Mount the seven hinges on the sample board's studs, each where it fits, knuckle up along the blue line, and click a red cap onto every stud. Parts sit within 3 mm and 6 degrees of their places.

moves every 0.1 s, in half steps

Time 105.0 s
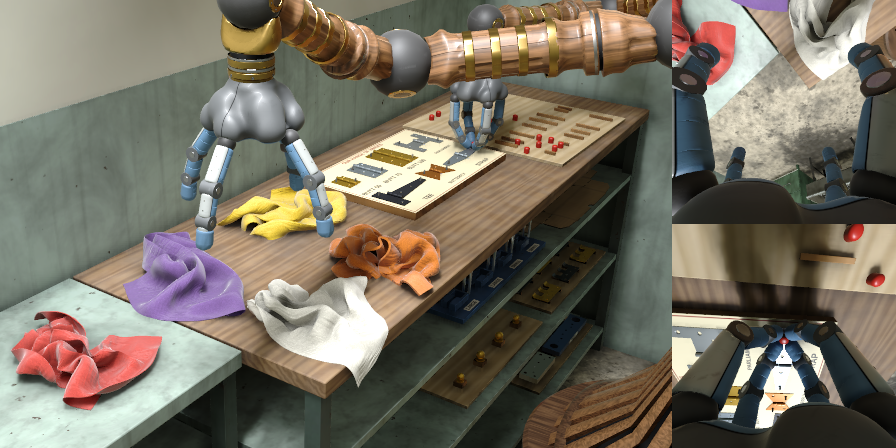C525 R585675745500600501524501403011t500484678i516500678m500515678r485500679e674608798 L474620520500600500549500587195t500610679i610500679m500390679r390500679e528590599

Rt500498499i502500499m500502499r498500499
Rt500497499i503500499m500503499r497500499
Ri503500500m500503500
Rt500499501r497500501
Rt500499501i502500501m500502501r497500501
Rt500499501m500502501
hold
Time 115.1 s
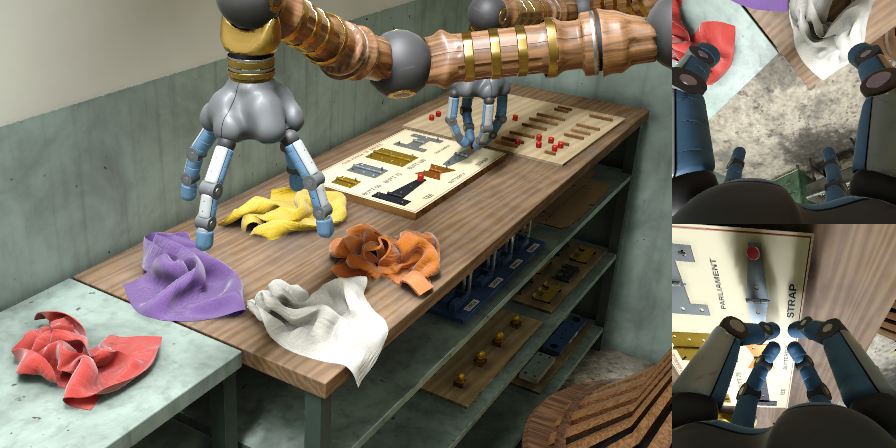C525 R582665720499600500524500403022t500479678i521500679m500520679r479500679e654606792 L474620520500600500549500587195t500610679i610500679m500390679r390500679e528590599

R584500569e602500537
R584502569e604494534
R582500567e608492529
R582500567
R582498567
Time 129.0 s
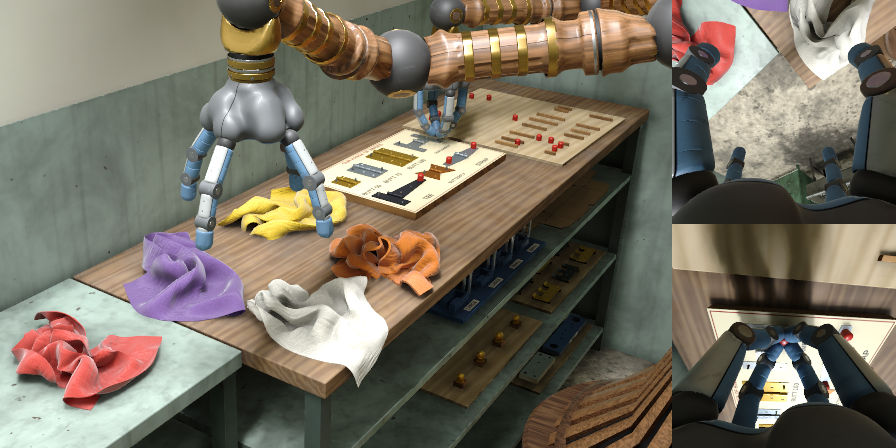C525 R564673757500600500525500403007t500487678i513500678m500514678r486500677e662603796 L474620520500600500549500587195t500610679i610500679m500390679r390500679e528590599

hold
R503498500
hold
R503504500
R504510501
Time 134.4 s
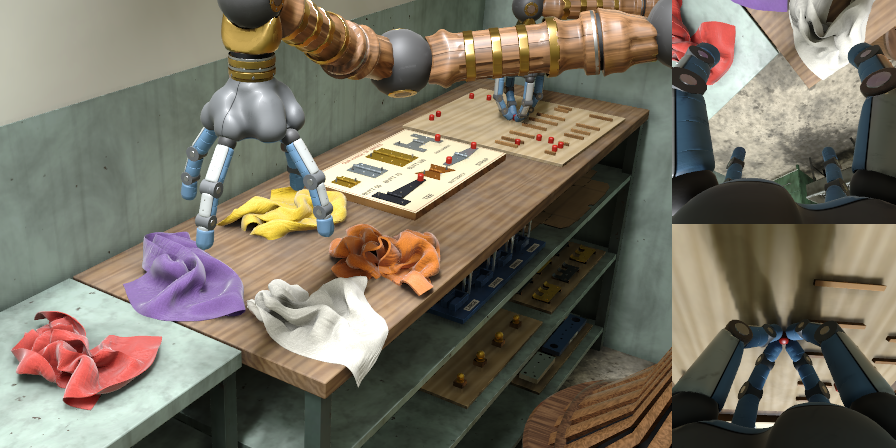C525 R622678809500600500524500403013t500484679i517500679m500516679r483500679e726603798 L474620520500600500549500587195t500610679i610500679m500390679r390500679e528590599

Rt500504500i495500500m500495500r505500500
Rt500499500i495500500m500499500r505500500
Rt500505497i492500495m500492495r508500495
Rt500514491i479500486m500479486r521500486
Rt500523485i468500476m500468477r532500476
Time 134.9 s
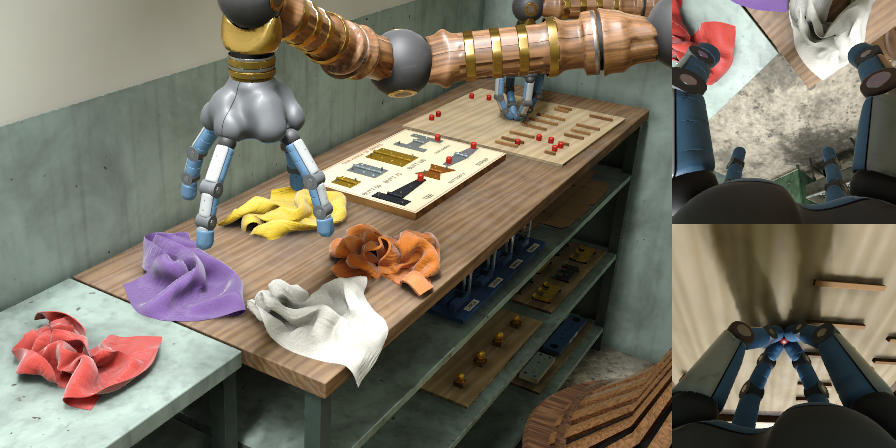C525 R622678809500600500524500403008t500486678i514500678m500514678r486500678e726603798 L474620520500600500549500587195t500610679i610500679m500390679r390500679e528590599

Rt500524484i467500475m500467476r534500475
Rt500523485r533500475
Rt500522485
R501500498
hold
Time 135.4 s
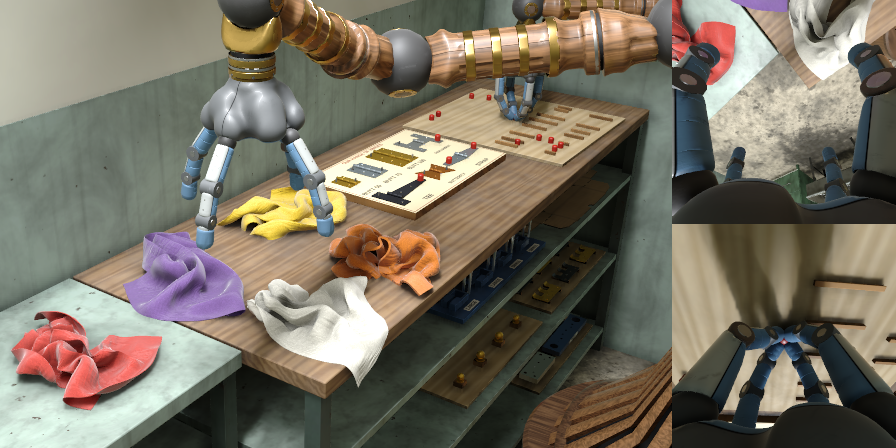C525 R622678809500600500524500403007t500487677i513500678m501513678r487500678e726603798 L474620520500600500549500587195t500610679i610500679m500390679r390500679e528590599

hold
R501476498
R496452495
R477438481
R454438464
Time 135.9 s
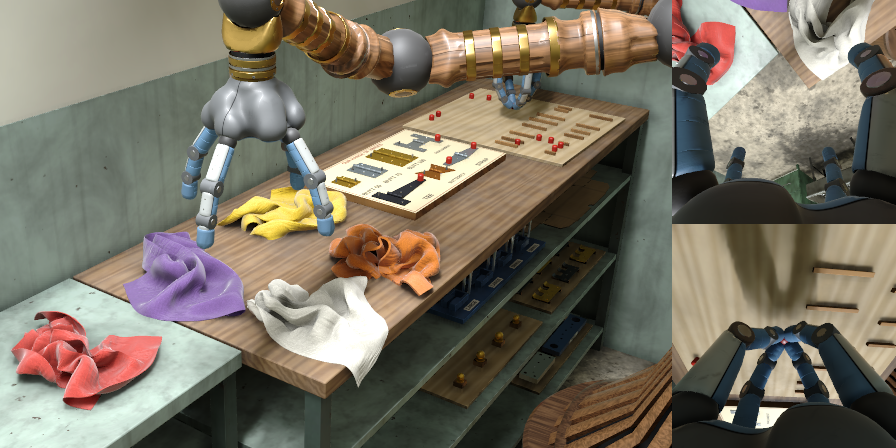C525 R618668806500600500524500403007t500487677i513500678m501513678r487500678e724600799 L474620520500600500549500587195t500610679i610500679m500390679r390500679e528590599

R433460449e427480521
R421484442m498468476
R417498437
R416500436
R417498437
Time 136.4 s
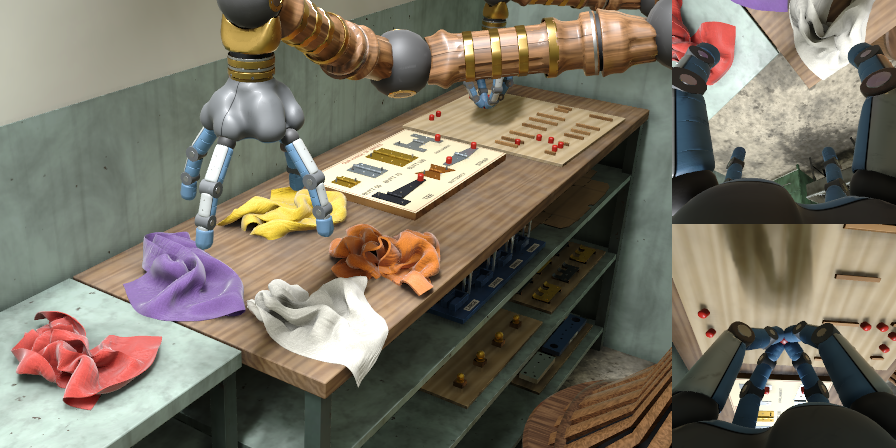C525 R596665790500600500524500403007t500487677i513500678m501513678r487500678e702598803 L474620520500600500549500587195t500610679i610500679m500390679r390500679e528591599

R417498437e404500499
R418500435e402498495
R417500437e401502490
R417498437i468501476r533498476e400504484
R419498438e401500480
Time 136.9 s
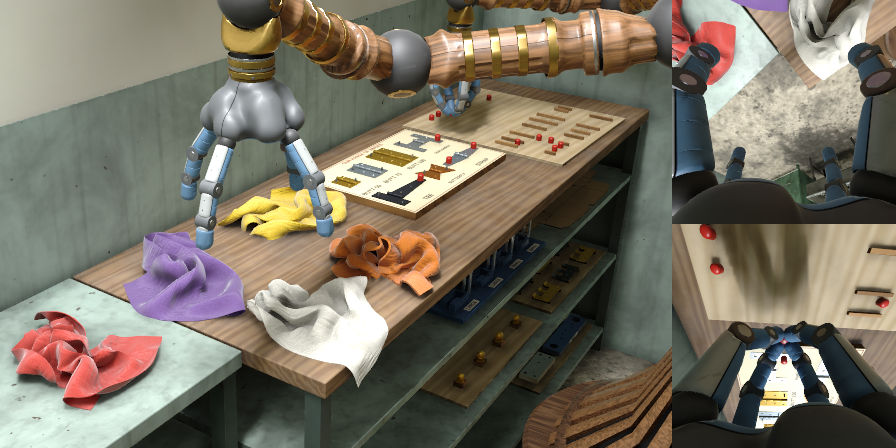C525 R573665773501600500524500403007t500487677i513500678m501513678r487500678e676598801 L474620520500600500549500587195t500610679i610500679m500390679r390500679e528590599

R419498438
R419498438
R417498437
R419500438e407496462
R422510441e412500458
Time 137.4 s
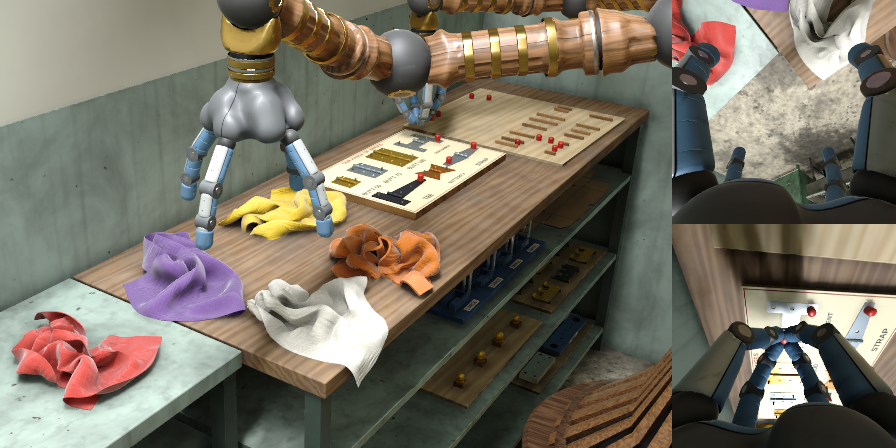C525 R550665756501600500524500403007t500487677i513500678m500513678r487500678e650598793 L474620520500600500549500587195t500610679i610500679m500390679r390500679e528590599

R432520448e422504458
R456532465e452518467
R481536486e477518481
R497524498e494516491
R503506500e496508495
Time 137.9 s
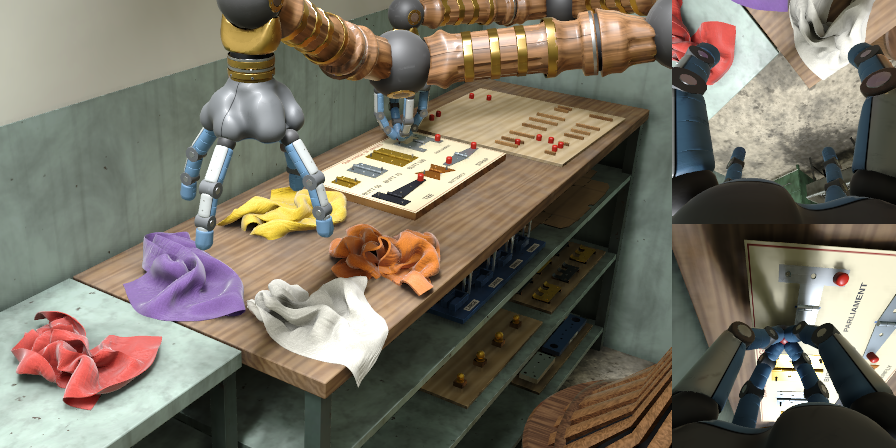C525 R541673749500600500524500403007t500487677i513500678m500513678r487500678e639601786 L474620520500600500549500587195t500610679i610500679m500390679r390500679e528590599

hold
hold
R503504502
R503510502
R504512501
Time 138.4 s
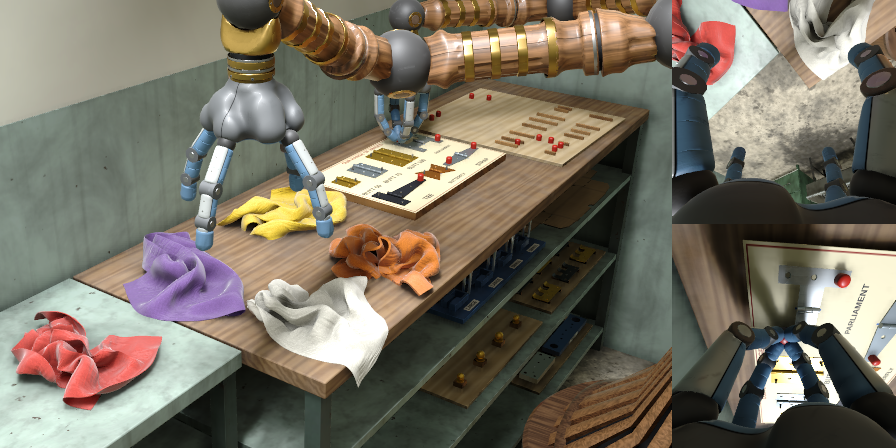C525 R541674749500600500524500403007t500487677i513500678m500513678r487500678e639601786 L474620520500600500549500587195t500610679i610500679m500390679r390500679e528590599

R503510500t500516490i475501483m498475483r526498482
R503506500t500506497i491500495m499491495r509499495
Rt500499500i501500500m500501500r499500500
Rt500499500i501500500
Rt500498500i502500500m500502500r499500500
Rt500498499i502500499m500502499r498500499
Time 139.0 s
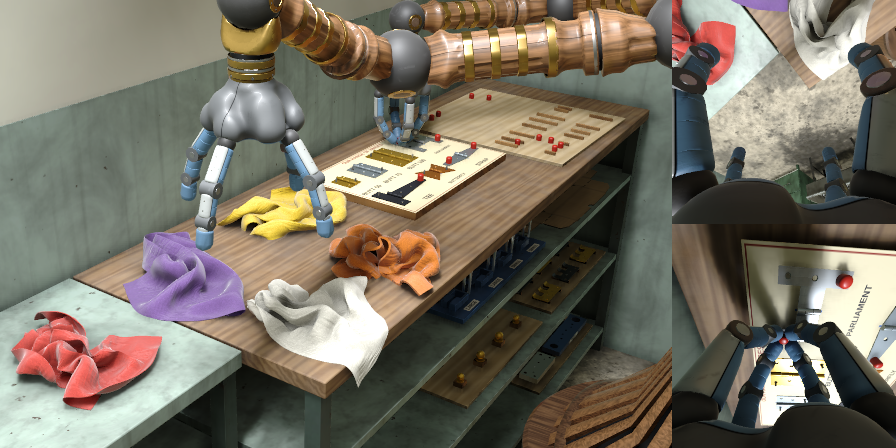C525 R541675749500600500524500403012t500484678i516500678m500516678r484500679e639602786 L474620520500600500549500587195t500610679i610500679m500390679r390500679e528590599

Rt500497499i503500499m500503499r497500499
Rm500503500
Rr497500500
Rt500499501i502500501m500502501r498500501
Rt500499501i502500501m500502501r498500501
Rt500498501i502500501m500502501
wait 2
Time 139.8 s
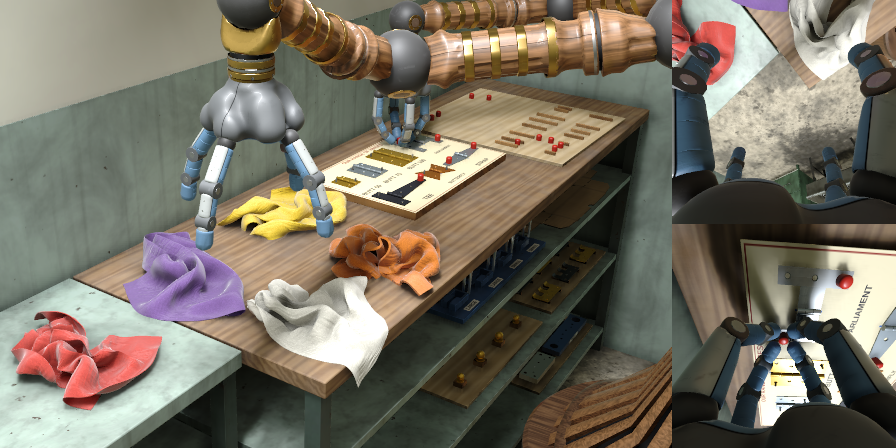C525 R541675749500600500524500403021t500480678i520500678m500520679r480500679e639602785 L474620520500600500549500587195t500610679i610500679m500390679r390500679e528590599

R503476502
R506454509
R518448536500502500500
R533458566500504500500e534476528
R543474591500504500500e551484532
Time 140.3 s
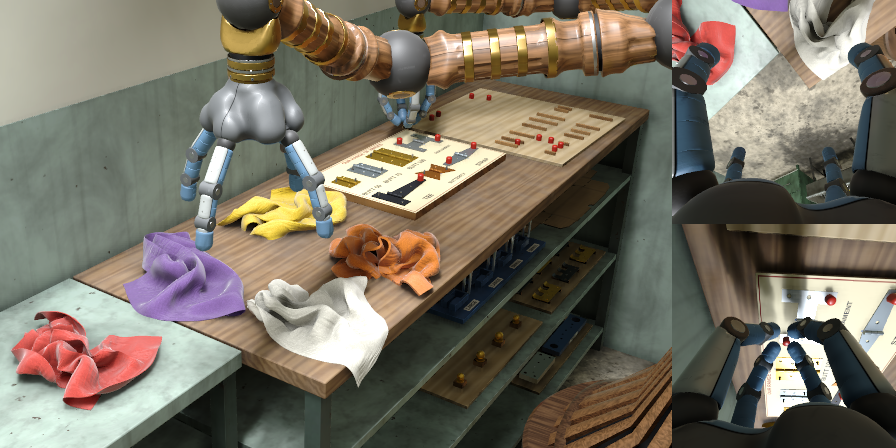C525 R545665759500600500522500402021t500479678i520500678m500520679r480500679e644598790 L474620520500600500549500587195t500610679i610500679m500390679r390500679e528590599

R549490600500504500500e555492530
R547498601500506500500e557496527
R547500601500506500500e551498522
R547500601500506500500e550498519
R547500601500506500500e547496517
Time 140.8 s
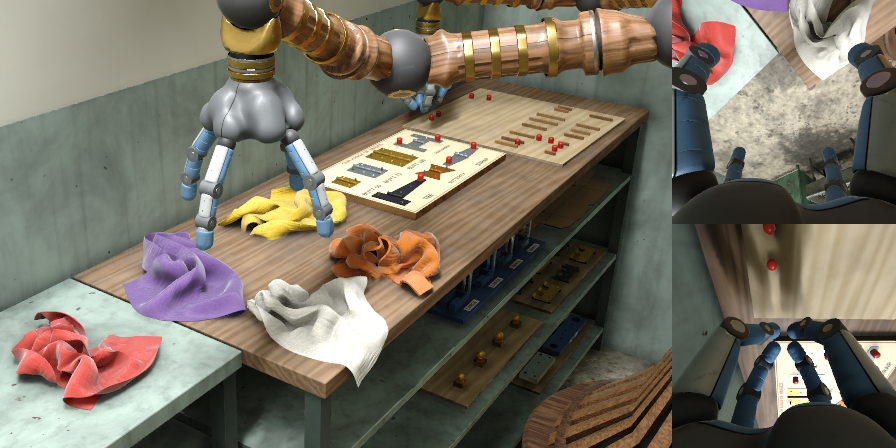C525 R558665787500600500517500401021t500479678i520500678m500520679r480500679e661596798 L474620520500600500549500587195t500610679i610500679m500390679r390500679e528590599

R547506599500506500500e542500513
R544514592501506498500e536504509
R533526564e520510503
R518534533e508514499
R506524512502500501500
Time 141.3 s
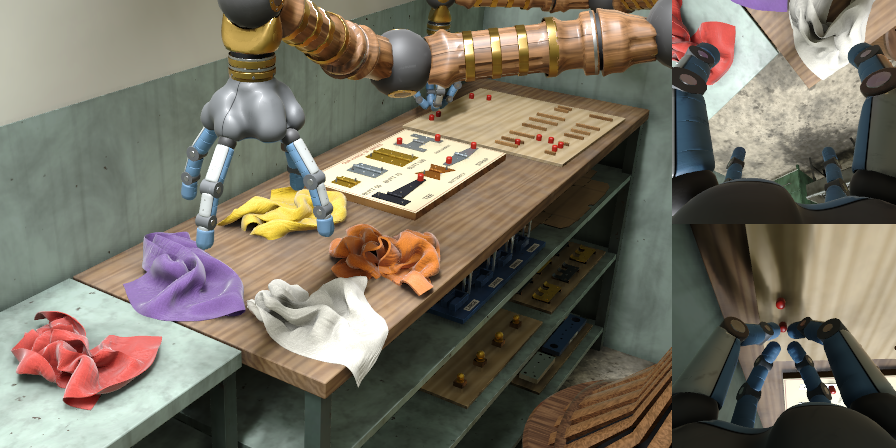C525 R566671805500600500514500401021t500479678i520500678m500520679r480500679e671598800 L474620520500600500549500587195t500610679i610500679m500390679r390500679e528590599

hold
hold
R504498498
R503502500
R502514501
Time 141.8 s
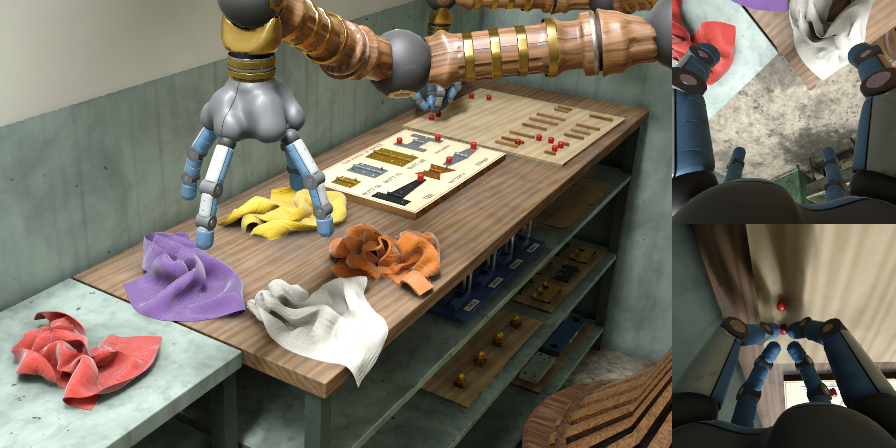C525 R566672805500600500514500401021t500479678i520500678m500520679r480500679e671598800 L474620520500600500549500587195t500610679i610500679m500390679r390500679e528591599

R502528501
R503532500
R501526498
R501512498
R503502500
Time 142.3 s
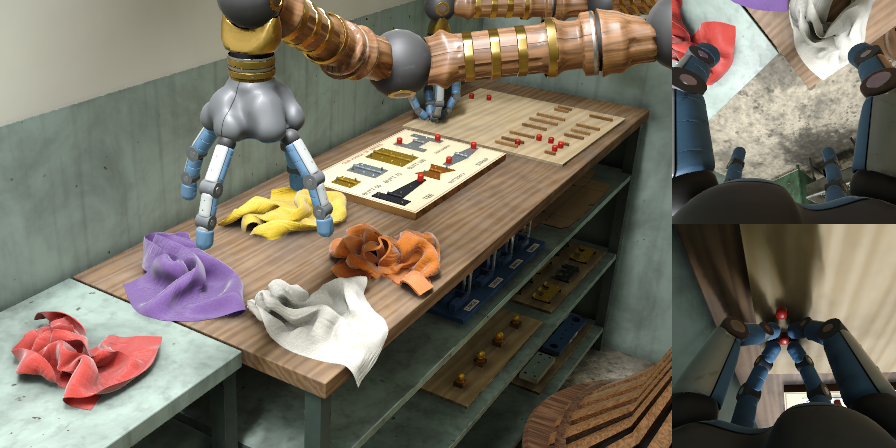C525 R566678805500600500514500401021t500479678i520500678m500520679r480500679e671602799 L474620520500600500549500587195t500610679i610500679m500390679r390500679e528591599

hold
Rt500502500i498500500m500498500r502500500
Rt500504500i496500500m500496500r504500500
hold
Rt500504500i496500500m500495500r505500500
Rt500504500i496500500m500495500r505500500
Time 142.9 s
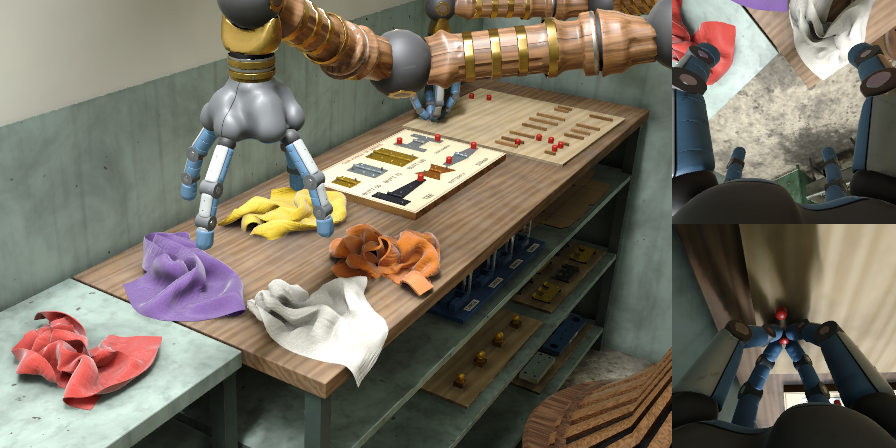C525 R566678805500600500514500401013t500483678i516500679m500516679r484500679e671602799 L474620520500600500549500587195t500610679i610500679m500390679r390500679e528591599

Rt500504500i496500500r505500500
Rt500503498i494500497m500494497r506500497
Rt500512492i481500488m500481488r519500488
Rt500520486i470500478m500469478r530500478
Rt500523485i467500475m500467475r533500475
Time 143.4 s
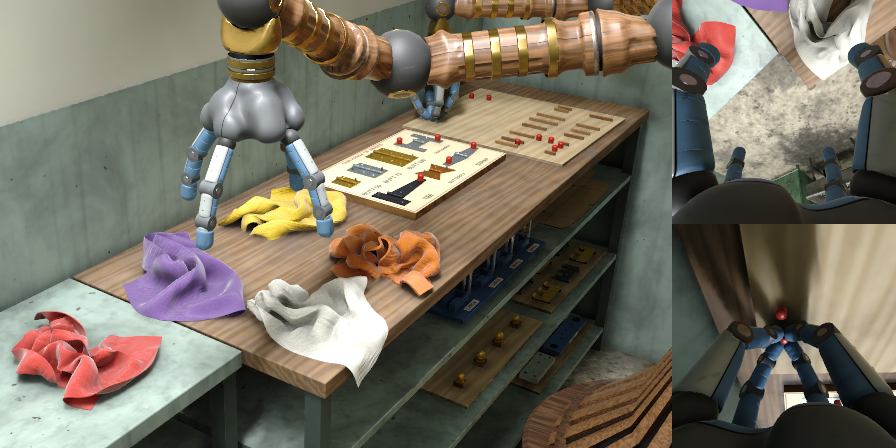C525 R566678805500600500514500401008t500486678i514500678m500513678r487500678e671602799 L474620520500600500549500587195t500610679i610500679m500390679r390500679e528591599

hold
hold
R501474498
R500450493
R494436468e482466504
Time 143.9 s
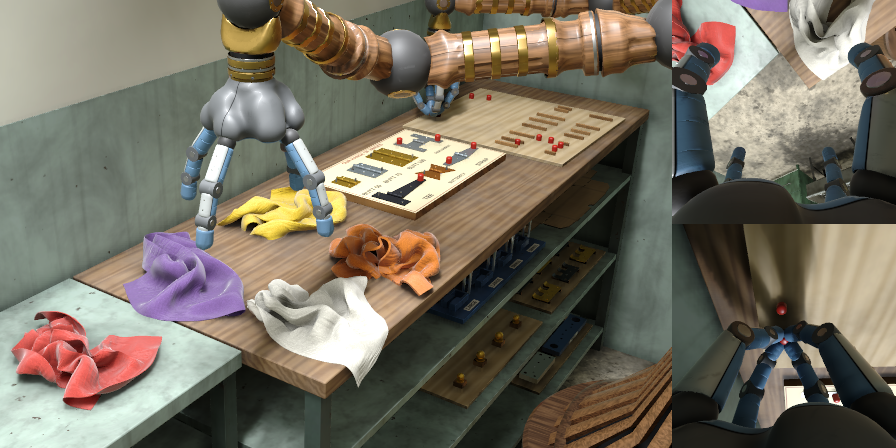C525 R566673805499600500514500401007t500486678i514500678m500513678r487500678e671600800 L474620520500600500549500587195t500610679i610500679m500390679r390500679e528591599

R488440439
R481460414
R479486400
R475498395e450508483
R475500395e449506482
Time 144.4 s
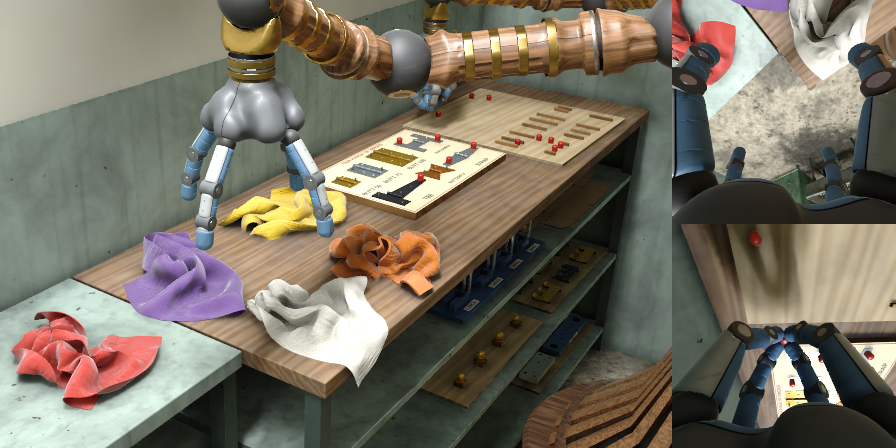C525 R560665782500600501514501401007t500486678i514500678m500513678r487500678e664597798 L474620520500600500549500587195t500610679i610500679m500390679r390500679e528590599

R477500396e448508479
R479500396e445510477
R478498395e440508474
R478498395
R477498396
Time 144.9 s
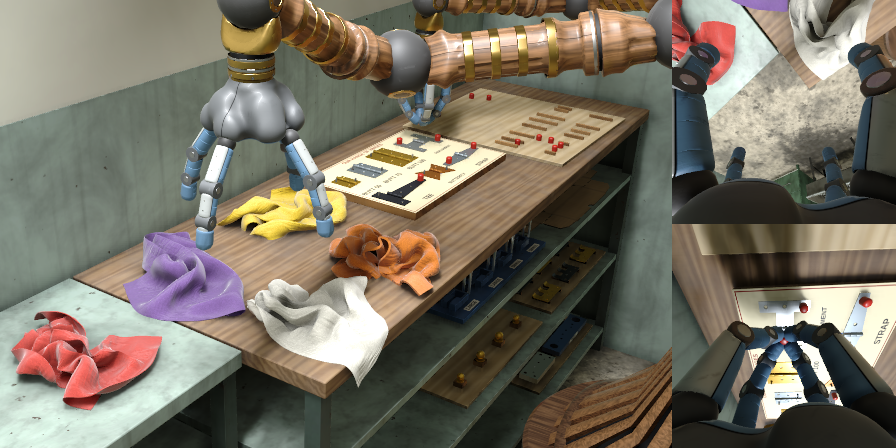C525 R553665753500600501514501401007t500486678i514500678m500513678r487500678e650599792 L474620520500600500549500587195t500610679i610500679m500390679r390500679e528590599

R477502396
R479510400e437510461
R482520410e444510462
R488530442
R496536472
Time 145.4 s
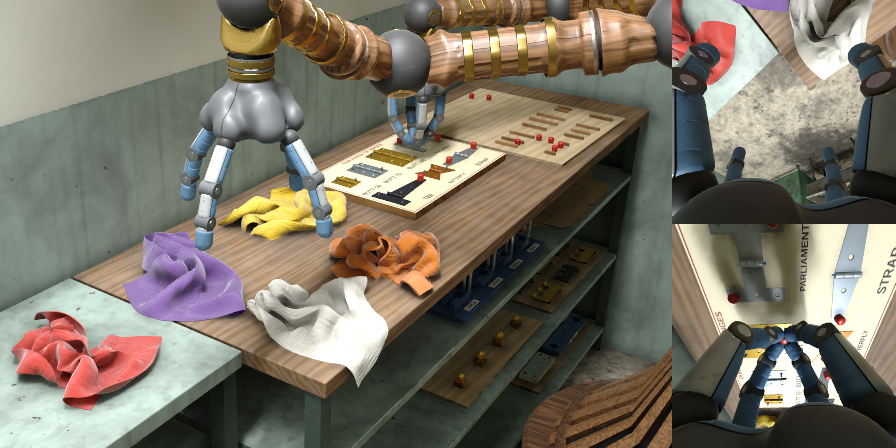C525 R547669728500600501514501401007t500486678i513500678m500513678r487500678e636602783 L474620520500600500549500587195t500610679i610500679m500390679r390500679e528590599

R501526491
hold
R503498502500500500500
hold
hold
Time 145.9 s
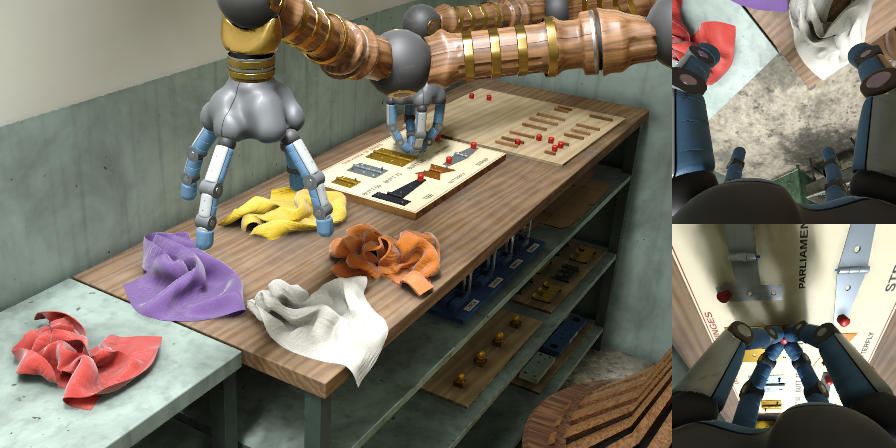C525 R547673727500600500514500401007t500486678i514500678m500513678r487500678e636604782 L474620520500600500549500587195t500610679i610500679m500390679r390500679e528590599

R502504501
R502508501
R502510501
R503510502t500516490i475500483m500475483r525500483
Rt500506497i491500495m500491495r509500495
